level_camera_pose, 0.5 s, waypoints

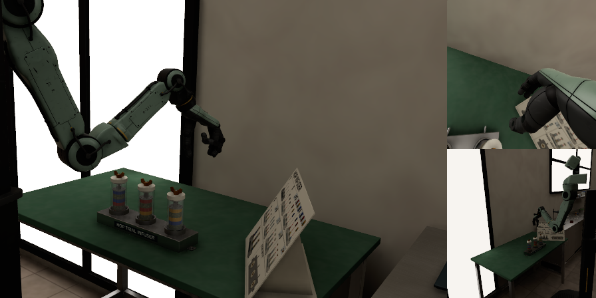R -56 362 1513, -2 100 -1, 88 2 48, 64, tips 20 16 149, 30 97 150, 8 101 150, -14 48 80. Base. Camera 660, 1 23 97, 100 -5 0
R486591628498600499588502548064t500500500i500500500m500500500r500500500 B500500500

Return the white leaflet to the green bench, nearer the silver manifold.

R511587610497600499595503532040t500510500i500486500m500484500
